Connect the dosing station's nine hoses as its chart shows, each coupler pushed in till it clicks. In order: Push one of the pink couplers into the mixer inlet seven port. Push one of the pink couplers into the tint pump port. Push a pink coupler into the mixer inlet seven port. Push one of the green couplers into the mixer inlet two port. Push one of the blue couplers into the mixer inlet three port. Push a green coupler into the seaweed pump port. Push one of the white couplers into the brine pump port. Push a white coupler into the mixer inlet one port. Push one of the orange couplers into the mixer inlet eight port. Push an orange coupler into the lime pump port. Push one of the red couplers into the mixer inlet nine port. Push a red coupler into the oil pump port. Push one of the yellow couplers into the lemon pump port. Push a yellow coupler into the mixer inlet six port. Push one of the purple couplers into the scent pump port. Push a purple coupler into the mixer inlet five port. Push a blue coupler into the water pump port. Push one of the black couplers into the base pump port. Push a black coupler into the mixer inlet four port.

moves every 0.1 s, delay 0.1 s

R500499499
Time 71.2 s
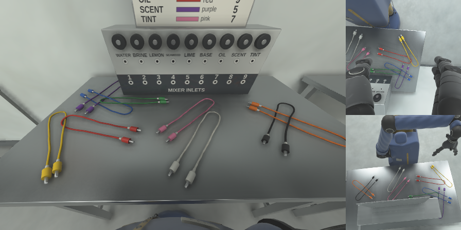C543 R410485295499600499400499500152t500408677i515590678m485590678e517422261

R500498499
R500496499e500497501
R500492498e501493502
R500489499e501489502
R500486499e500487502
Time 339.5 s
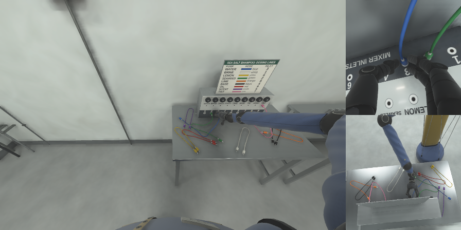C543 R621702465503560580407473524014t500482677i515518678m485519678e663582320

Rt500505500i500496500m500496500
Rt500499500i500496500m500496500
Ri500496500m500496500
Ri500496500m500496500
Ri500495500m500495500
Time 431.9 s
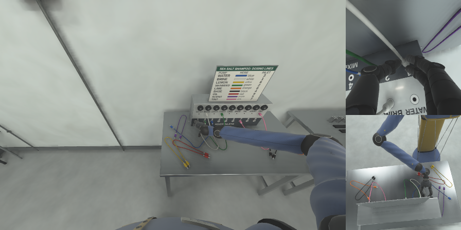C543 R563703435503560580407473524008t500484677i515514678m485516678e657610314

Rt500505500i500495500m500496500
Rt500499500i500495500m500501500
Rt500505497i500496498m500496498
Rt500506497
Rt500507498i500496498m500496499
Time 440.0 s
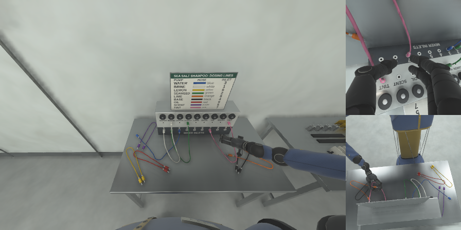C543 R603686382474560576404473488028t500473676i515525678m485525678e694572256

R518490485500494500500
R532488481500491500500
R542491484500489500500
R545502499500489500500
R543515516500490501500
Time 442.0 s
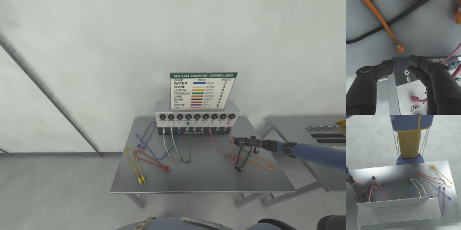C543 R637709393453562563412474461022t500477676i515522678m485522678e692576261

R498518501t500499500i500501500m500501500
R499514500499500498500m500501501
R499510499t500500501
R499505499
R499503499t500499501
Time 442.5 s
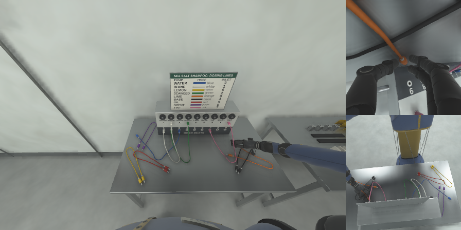C543 R638718394455565561411475461021t500478676i515522678m485522678e690581266

R498502499499500500500
R498502498t500503501i500496501m500494500
hold
Rt500504501i500495500m500494500
Rt500505500i500495500m500494500
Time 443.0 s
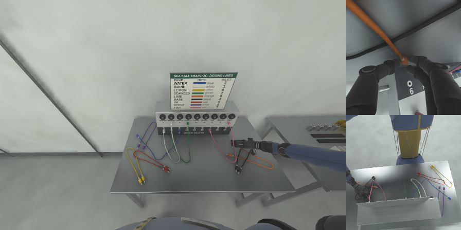C543 R638718394455565561411475461014t500482677i515520678m485517678e690581266

Rt500505500i500495500m500494500
Rt500506500i500498500m500494500
Rt500500499i500499500m500494500
Rt500505497i500495498m500496498
Rt500515493i500486496m500490495
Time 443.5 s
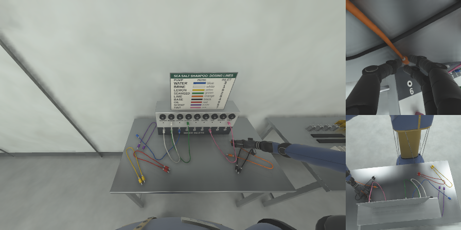C543 R638718394454565560412474461007t500485677i515520678m485509679e690581267

Rt500524488i500479492m500484491
Rt500519491i500481493m500488494
Rt500514494i500483495m500495498
Rt500519491i500476491m500492496
Rt500520489i500475490m500491495
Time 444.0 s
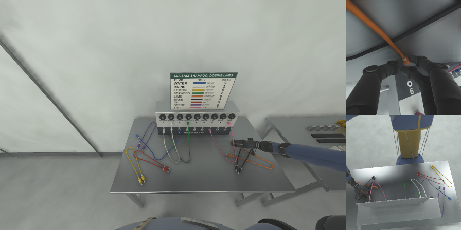C543 R638718394454565560412474461000t500489675i515520678m485501674e690581267

R498500499t500521489m500490495
R499495499
R499487498
R499478499t500518490i500476490m500493496
R498475499t500513494i500480493m500497498
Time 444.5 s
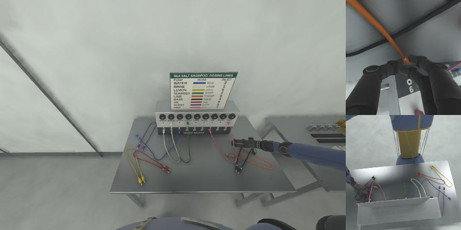C543 R637715393455566560411474462000t500490675i515520678m485500674e690580265

R498478499t500508497i500484495m500501500
R499485499t500507497i500485495
Rt500507497
hold
R499498499
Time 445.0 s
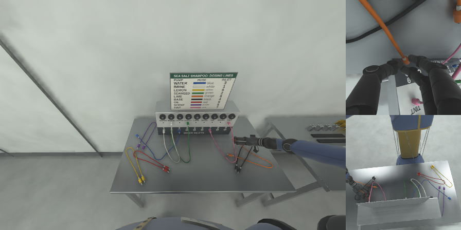C543 R638707394455566560411475462000t500488676i515520679m485502674e692575262

hold
hold
hold
R499498498
hold
R499498499
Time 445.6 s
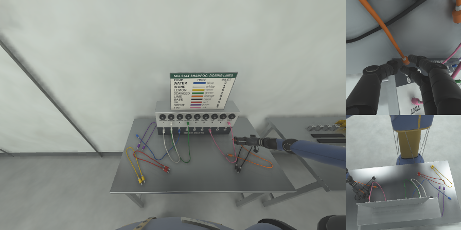C543 R637707393455566560411475461000t500488676i515520679m485502674e692575261

hold
hold
R499491496500501500500
R499482492500502500500
R500473487500504500500
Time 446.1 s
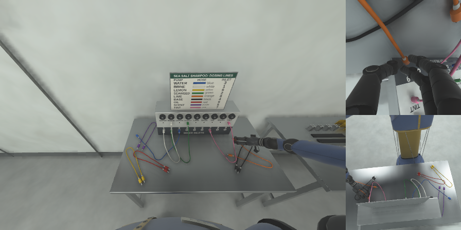C543 R637705392455566561411474462000t500488676i515520679m485502674e692575260

R498467484500504500500
R497463483500505500500
R494462483500506500500
R489462482501507500500i500485494
R482463481501509500500
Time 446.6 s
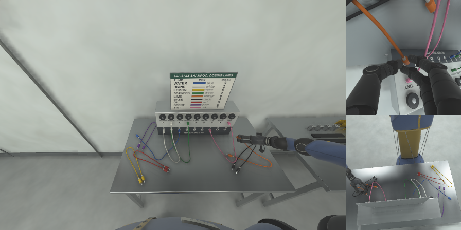C543 R636687385462566565407475472000t500488676i515520679m485502674e695564248

R474468481500511500500
R467474483500513501500
R461485489501515501500t500509497i500486495
R458496496501517500500t500508497
R459510503501517500500t500510496i500485494m500498499
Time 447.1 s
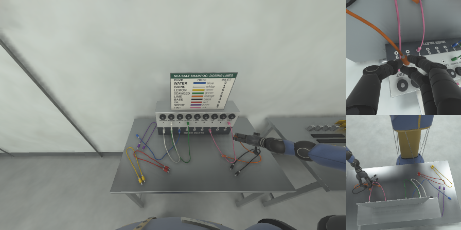C543 R618675378481565574403474498000t500488676i515518678m485502674e696561244

R463520509501515500500t500509496i500486495m500499500e493531542
R471525514501513500500t500512495i500484494m500497499
R478525519501511500500t500514494i500482493m500495498
R486526521501508499500t500517492i500480492m500493497
R493524523501507499500t500519490i500477490m500492495
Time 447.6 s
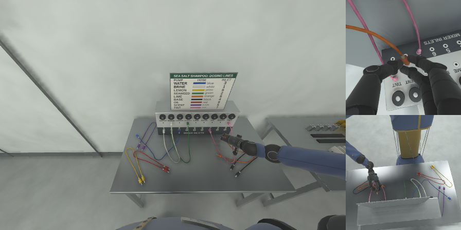C543 R605688386498564577405474519000t500489676i515518678m485500674e691578265

R498522523500505500500t500521489i500475489m500490495
R500520523500504500500m500491495
R502518522m500491495e491513520
R502516520500502499500e492510518
R502511515t500523487i500478491e493509513
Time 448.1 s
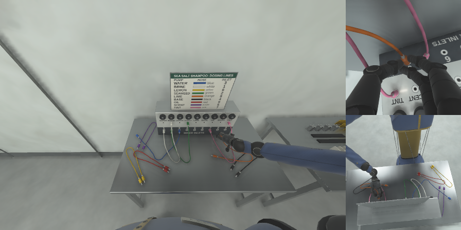C543 R606699399503564577407474526000t500490676i515518678m485499673e686587277

R501507510500501500500e495507508
R500503504t500521488i500479492m500493496e498502504
Rt500515492i500483494m500497498
Rt500510496i500487497m500501501
Rt500509496i500488496
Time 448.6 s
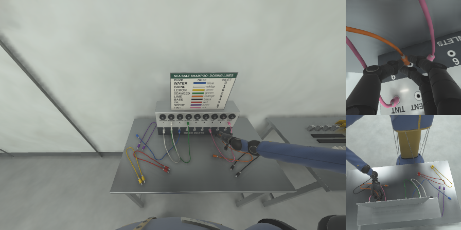C543 R607702401504564577407474526000t500490675i515519679m485501674e685589279

hold
R499498500501501500500
hold
R499499499500500500500
hold
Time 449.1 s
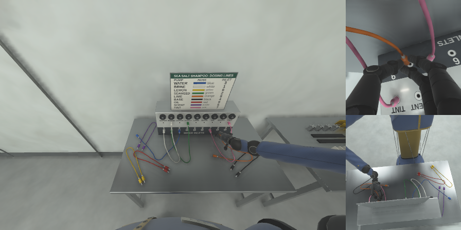C543 R607702402505564577407474527000t500490675i515519679m485501675e684589279

R499498499
hold
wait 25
R498498501498500500500
R497497504495501500500
R497497505494501500500t500511495i500486495m500498499
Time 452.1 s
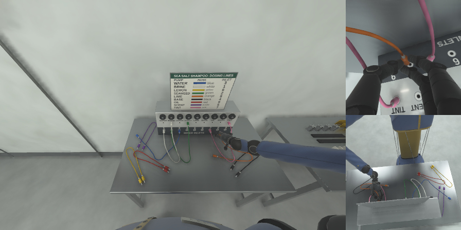C543 R607702402504565576407474527000t500490675i515519679m485501675e684589280

R498497505493501499500t500514494i500484494m500496498
R498496505493501499500t500516492i500482493m500494497
R498496504493501500500t500518490i500480492m500492496
R498497504494501500500t500520489i500478491m500491495
R498497505494501500500t500523487i500476490m500489494
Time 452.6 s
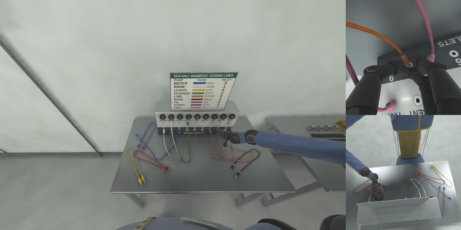C543 R606701404506573568408478531000t500490675i515519679m485501674e683587285

R497497505494501500500t500522488m500490495
R498496505495501499500
R498497504497501499500
R498498504498500500500
R499498504t500517491i500480492m500494497
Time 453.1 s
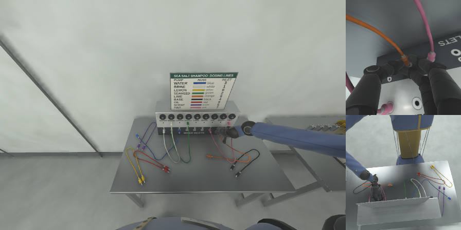C543 R605701407507579561408481534000t500491675i515519679m485500674e681587290

R499498504t500512494i500484494m500498499
R499498503t500508497i500487496m500500501
R499498503
R499498504t500509496
R499498504
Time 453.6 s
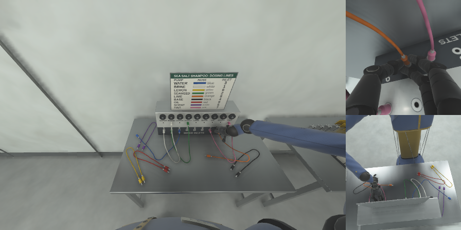C543 R605701409506579561408481534000t500490676i515519679m485501675e680587292

R499498504t500513494i500485495m500497498
R499498504t500516492i500483493m500495497
R499498504t500518491i500481493m500493497
R499498503t500520490i500479492m500491496
R499498503t500522488i500477491m500490495
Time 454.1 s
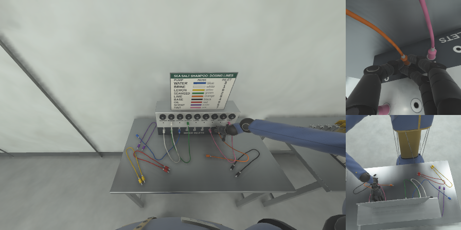C543 R605701411506580560408481534000t500490675i515519679m485500674e679587293

Rt500523487i500476490m500489494
hold
Rt500523487
Rt500518491i500482493m500492496
R499498500t500506497i500494498m500497499
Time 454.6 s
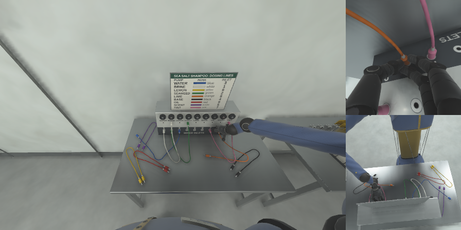C543 R605701412506580560408481534000t500491675i515519679m485499674e679588293

R499498499t500499500i500501500m500501500
R499498498t500498500i500502500m500502500
R499499497t500497500i500503500m500504500
R498500495505500500500t500496500i500504500m500505500
R497501493510499500500t500491500i500507499m500516502
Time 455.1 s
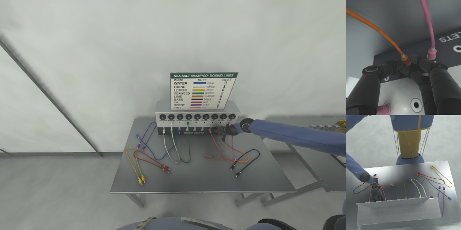C543 R605701411506578562408480534003t500487675i515523679m485503674e680588291

R497502492512498500500t500491501i500503499m500516503
R497501493513497500500t500492501i500499499m500514503
R497502493513497500500t500496501i500495500e504507486
R498502493513498501500i500496500m500504501e502508489
R499500495509499501500
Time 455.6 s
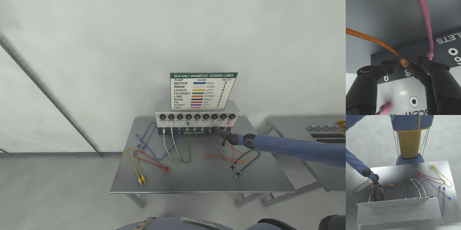C543 R604702409504565576407475526021t500477676i515523678m485520677e682590285

hold
hold
Rt500504500i500496500m500497500
Rt500505500i500495500m500496500
Rt500505500i500495500m500496500
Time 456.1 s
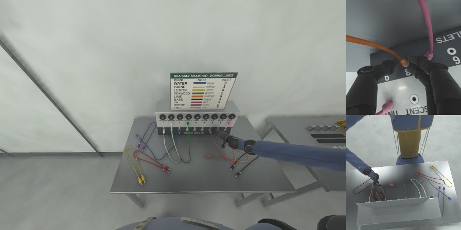C543 R604702408503560580407473524018t500479677i515520678m485520678e682592283

Rt500505500i500495500m500496500
Rt500505500i500495500m500496500
Rt500505500i500495500m500496500
Rt500499500i500495500m500496500
Rt500499500i500495500m500496501
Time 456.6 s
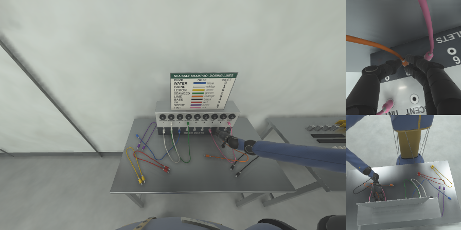C543 R604702408503560580407473524005t500485677i515513678m485514678e682592283

Ri500494500m500496501
Rm500495500
Rt500506498i500496498m500496498
Rt500507497
Rt500508497i500497498m500496498
Rt500507498i500496498
R499499500
R499499501
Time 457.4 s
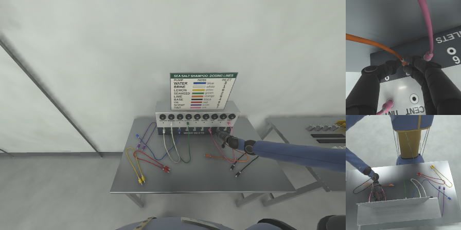C543 R604702408503560580407473524001t500486676i515509678m485511678e682592283

R499499503
R499499505
R499499507
R499499508
R499499510
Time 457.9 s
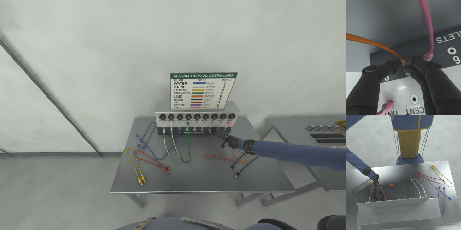C543 R604702409503560580407473524001t500485677i515509678m485511678e682592284

R499499511
R499499512
hold
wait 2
R499499505t500504499i500497499m500497499
R499499502t500498500i500505500m500503500
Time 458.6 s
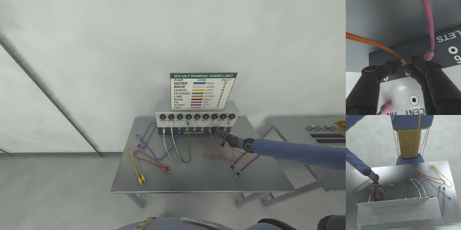C543 R604702411503561579407473524002t500485676i515509678m485511678e682593285

R499499501t500491500i500513500m500511499
R498499499t500489500i500515500m500513499
R498498497t500489500i500514500m500511500
R499497494t500495500i500507500
R499496492i500502500
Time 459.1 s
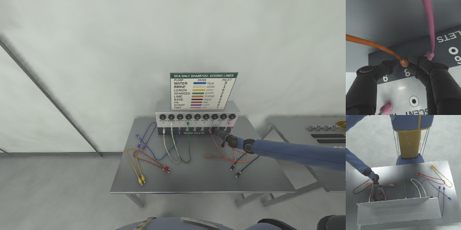C543 R604703409503560580407473524025t500475676i515523678m485523678e682593283

R499496490t500501500
R499495485
R499493479
R499489471500497500500
R499485464501495500500e513482477
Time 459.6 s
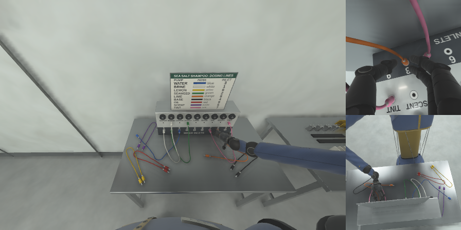C543 R604701403503560580407473524028t500474676i515525678m485525678e684591279

R497481459501491500500e515477471
R495479461500487500500
R492481468500484500500
R489483477500482500500
R488486485500481500500
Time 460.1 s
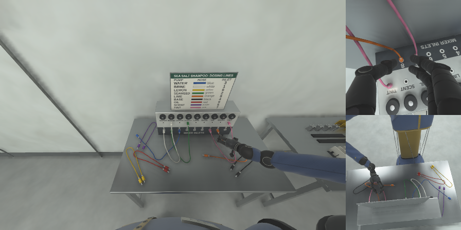C543 R601691384488560579404473506028t500474676i515525678m485525678e691579264

R487488489500480501500
R487490490500480501500
R487492490500481500500
R486494489500481500500
R485497489500480500500
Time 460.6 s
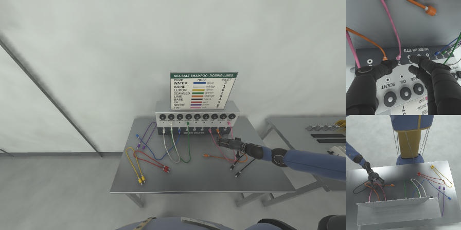C543 R594686377462560571407473473028t500474676i515525678m485525678e694572256

R484500489499480501500
R484502490499481501500
R483503490500481500500
R484505489500480500500
R484509489499480500500
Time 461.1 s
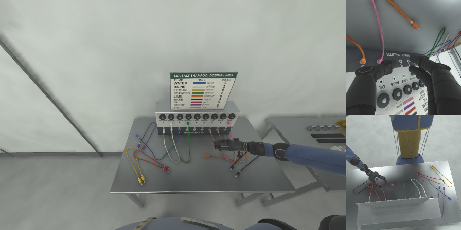C543 R585687371440560553423473443028t500474676i515525678m485525678e694571257

R484512489499481500500
R483515489500481500500e493509524
R485518490500481500500
R486520492499481500500
R488522493499482500500
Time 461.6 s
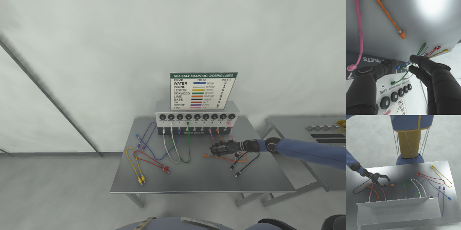C543 R576696364424560526451473417028t500474676i515525678m485525678e690577271

R492520496500485499500
R496517498500489499500
R498509499
R499502499
hold
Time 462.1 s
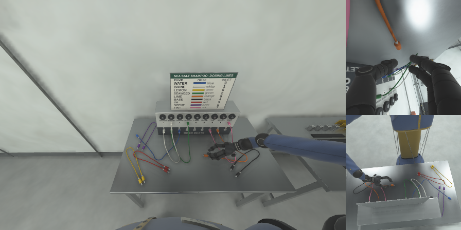C543 R574705362420560510468473409028t500474676i515525678m485525678e686582279

hold
hold
hold
hold
R499500500
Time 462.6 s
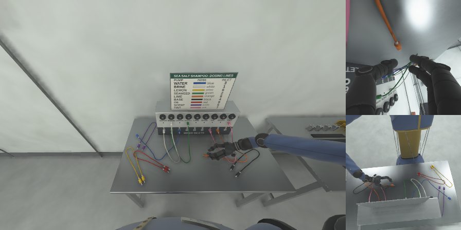C543 R574705363421560510468473409028t500474676i515525678m485525678e686582279

hold
hold
hold
R498505499500501500500t500501500m500499500
R496513500500503500500t500507498i500495499m500495499
R495519502500505499500t500501500i500499500m500499500
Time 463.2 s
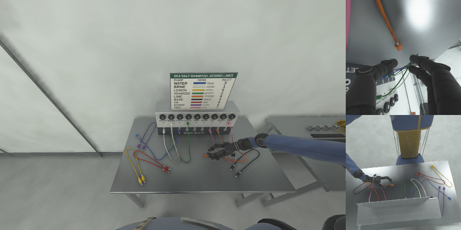C543 R574706363421560511467473409028t500474676i515525678m485525678e686583280

R495521502500505499500t500507498i500494499m500494499
R495519501500504499500t500498501i500500501m500500501
R497516500500503499500t500503499i500498499m500497499e496508506
R498511500t500497502i500501501m500502501
R498506499501501500500t500498501
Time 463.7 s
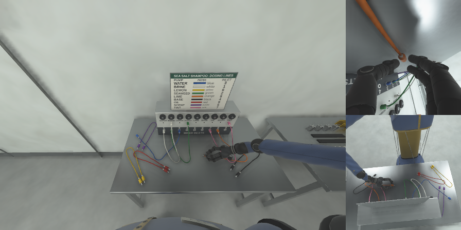C543 R572718364422561516461472412018t500479675i515521677m485520677e683588283

hold
R499502498t500501501i500497500m500496500
Rt500502501i500496501m500495500
Rt500502501m500494500
Rt500503501m500495500
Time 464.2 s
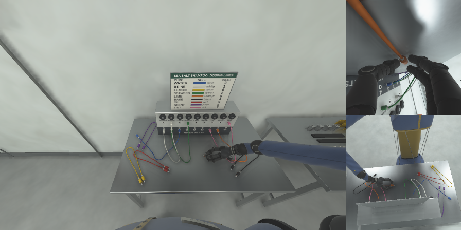C543 R572718365422560517460473412016t500481676i515521678m485519678e683589283

Rt500504501i500494500m500495500
Rt500505500m500494500
Rt500506500m500495500
Rt500500499i500498499m500494499
Rt500505498i500494498
